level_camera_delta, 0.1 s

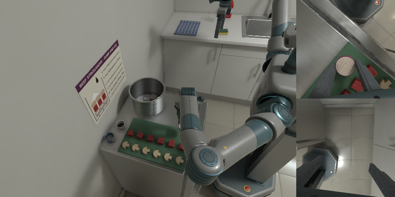R 437 595 1155, 0 100 0, 48 0 88, 128. L 130 849 567, -1 100 1, 49 1 -87, 53. Base. Camera 939, -6 73 68, 100 9 0

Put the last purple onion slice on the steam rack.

R499500500 L471449538503501501499 B500500500
